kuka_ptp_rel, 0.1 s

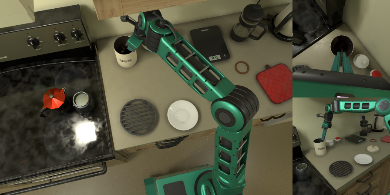R joints 3 31 37 71 25 60 137, 959 184 151, 26 25 -93, 70 -71 0, 10. Camera 415 236 1023, 31 -7 -95, -22 -98 0

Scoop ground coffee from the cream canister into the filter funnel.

PTP_REL {A1 5.75, A2 -1.97, A3 3.14, A4 5.20, A5 -6.58, A6 -5.01, A7 3.92}
GRIP(0.0)
